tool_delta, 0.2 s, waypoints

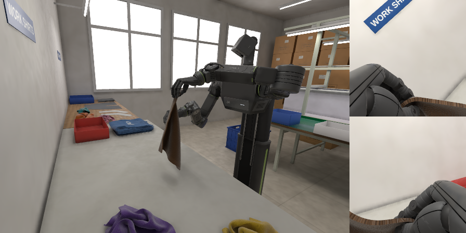R -39 264 925, -41 59 -70, -91 -28 30, 0, tips 13 32 106, 22 40 105, 6 42 107, -11 39 103, -23 40 92. L 8 96 768, -45 89 -12, 85 46 24, 1, tips 15 -36 103, 18 -49 105, 4 -49 105, -10 -43 102, -23 -45 92. Base. Camera 514, 1 24 97, 100 -3 0

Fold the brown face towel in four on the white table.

R503516492506489484500t502526488i494490495m498492495r500501500l499501500 L490507509498499497499t500485493i499511495m500506497r500500500l500500500 B500500500
